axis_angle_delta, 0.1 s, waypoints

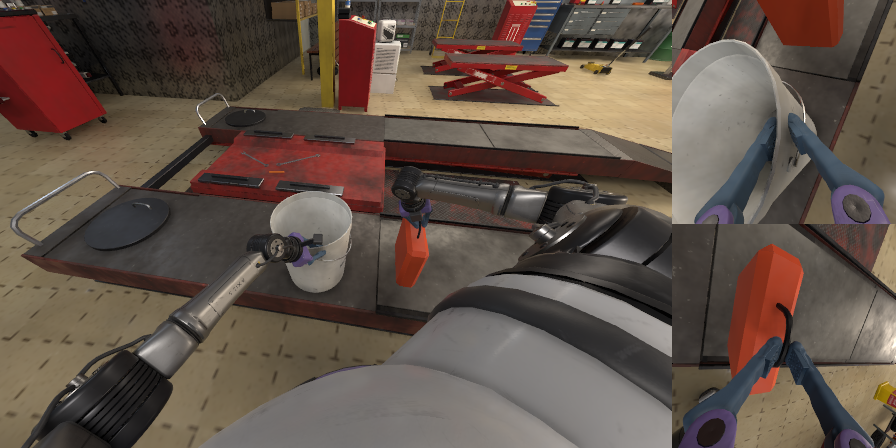R 367 -579 318, -12 -45 -88, -64 -64 42, 7. L 481 -250 295, 9 -71 -70, -96 12 -25, 4. Camera 106 -48 860, 56 -40 -72, -58 -81 0

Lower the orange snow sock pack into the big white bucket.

right position: 1.3 0.8 8.6; rotation: -0.01 -0.02 1.00 13.2; gripper: 0.0
left position: 0.0 0.0 0.0; rotation: -0.18 -0.91 0.38 0.4; gripper: 0.0
